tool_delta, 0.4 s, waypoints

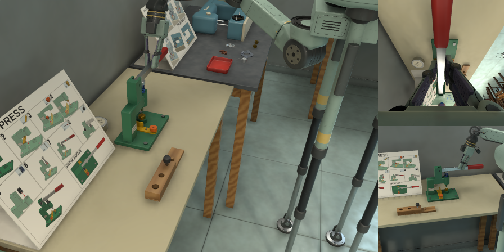R -109 584 1235, -9 94 -33, 96 0 -28, 16. Base. Camera 788, 2 57 82, 100 -4 0

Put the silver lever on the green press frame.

R500501500500500500518 B500500500
